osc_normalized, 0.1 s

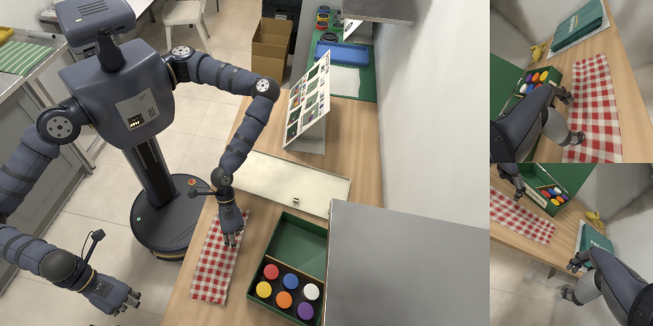R 526 -343 135, 1 0 -100, 91 42 1, 36, tips 15 21 124, 23 72 126, 6 72 125, -10 40 66, -22 39 60. L 546 7 62, -1 1 -100, -89 46 2, 66, tips 15 -6 124, 23 -87 126, 6 -87 125, -10 -40 66, -21 -39 60. Base. Camera 874 -206 1002, -44 40 -81, 67 74 0

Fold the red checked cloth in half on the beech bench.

[0.000, 0.000, 0.000, 0.000, 0.000, 0.000, 0.26, 0.000, 0.000, 0.000, 0.000, 0.000, 0.000, 0.000, 0.000, 0.000, 0.000, 0.000, 0.000, 0.000, 0.000, 0.000, 0.006, -0.039, -0.001, -0.001, 0.004, -0.121, -0.38, 0.000, 0.000, 0.000, 0.000, 0.000, 0.000, 0.000, 0.000, 0.000, 0.000, 0.000, 0.000, 0.000, 0.000, 0.000, 0.000, 0.000, 0.000]
